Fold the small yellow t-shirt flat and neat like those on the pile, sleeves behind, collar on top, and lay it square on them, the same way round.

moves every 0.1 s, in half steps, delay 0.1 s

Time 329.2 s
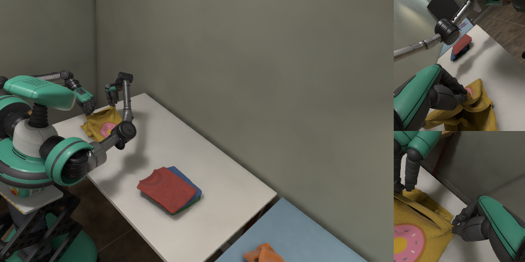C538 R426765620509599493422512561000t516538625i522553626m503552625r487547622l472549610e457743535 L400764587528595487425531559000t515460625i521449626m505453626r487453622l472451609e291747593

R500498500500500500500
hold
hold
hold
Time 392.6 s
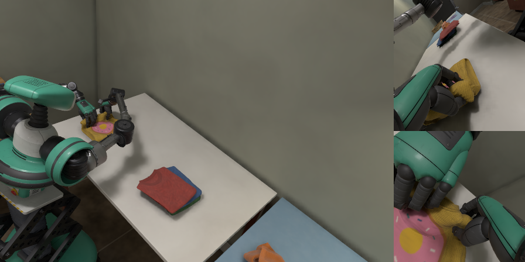C538 R417792623511599491424514563008t516538623i522560625m503560625r487556622l472557609e457742535 L397792599519597485426524562005t517462622i526441626m504441625r487444622l472445610e295757593

R502484498i500477491r501498499l500499500 L502484496t504465481i494524489l500502499e500488502
R502484498i500477490l500499500 L502484498m500514494
R502486498498500498500t505536480m501486494r500498499l500498500 L502486498t504464480i495525489r500504499l500502500
R502484498t504537480i497477490r500497500 L502484498r500504499
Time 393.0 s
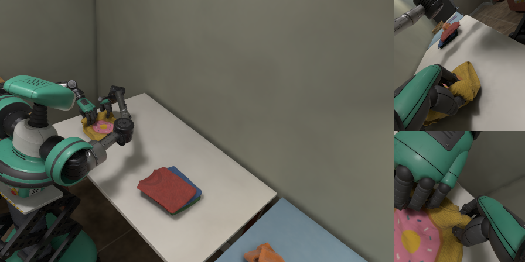C538 R418789623511599490424515563008t516537623i522559625m503560626r488555622l472556609e457740535 L397789598519597485426524562005t515462623i520441626m503442626r487446622l472447609e295755593

R502484498 L500484496
R502484498m501486494 L500484496t506463480i498526488
R502484498498500498500t504538480 L502484498i498526488r501504499
R502484498 L504484498m502514494l500501500
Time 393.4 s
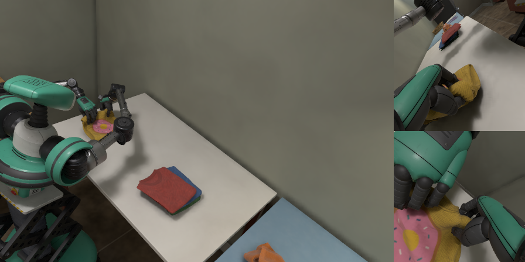C538 R418786622512599489424516563008t517536623i525558625m503559626r487554623l473554609e457738535 L398785598519597485426524563005t515462623i522441626m502442626r487446623l472447610e295754593

R502484498m502485493l500499500 L502484498
Rt503539479i494477490r500497499 Li497527488
R500496500 Lt505462479r500504498l501501499
hold
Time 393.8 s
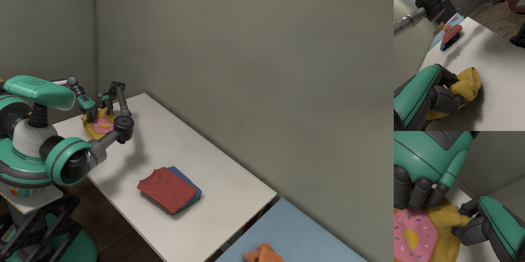C538 R419783622513598489424517563007t518537624i525559626m505559626r487553623l472553609e457737535 L398783597519597485426524563005t515462623i522441626m502443626r487447623l472448610e296754594

Lm502514493r500504499l500501500
Ri496476489 Lr501504499
hold
hold
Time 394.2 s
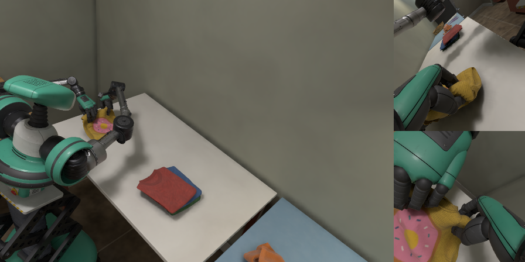C538 R419783622513598488424517563007t517537624i523559626m505559626r487552622l472553609e456737535 L398783598519597485426524563005t515462623i521441627m502443626r486447623l472449610e296754594

Ri499475489
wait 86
R504492496 L504492496
R508486494 L508484494
R510480492 L510478492
